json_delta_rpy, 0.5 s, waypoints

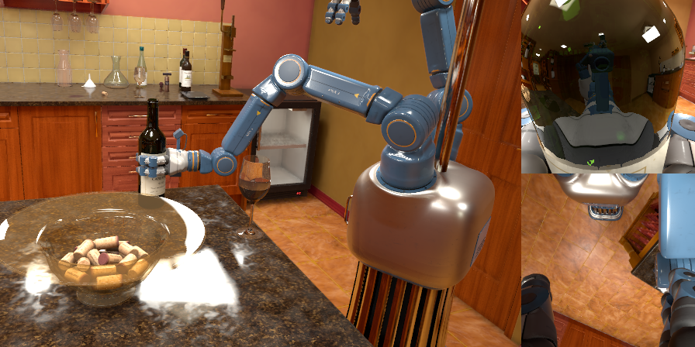R 308 44 545, 0 0 -100, 0 100 0, 115, tips 0 -72 116, 15 70 117, -15 70 117. L 629 502 132, 67 74 0, 74 -67 0, 48, tips 0 37 115, 15 -33 117, -15 -33 117. Camera -326 1395 576, 51 -79 -33, -82 -57 9

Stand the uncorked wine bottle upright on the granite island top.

{"right": {"position": {"x": -0.5, "y": 0.1, "z": 0.1}}, "left": {"position": {"x": -0.5, "y": -0.7, "z": -0.7}, "rotation": {"roll": -0.1, "pitch": 0.1, "yaw": 0.0}, "grip": 0.50, "thumb": {"thumb_x": 0.0, "thumb_y": 6.6, "thumb_z": 0.2}, "index": {"index_x": 0.1, "index_y": -6.8, "index_z": 0.6}, "middle": {"middle_x": 0.2, "middle_y": -6.9, "middle_z": 0.6}}}
